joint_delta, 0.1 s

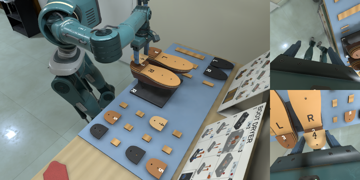R joints 106 50 -102 124 -82 85 -74, 368 -176 228, 1 0 -100, -56 -83 0, 70. L joints 109 59 -96 121 -77 94 -100, 378 230 279, 1 1 -100, 30 -95 0, 92. Torso joints 432. Base. Camera 348 -972 786, -1 72 -70, 100 1 0

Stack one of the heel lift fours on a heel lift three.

R489492496500488490509493 B500500500
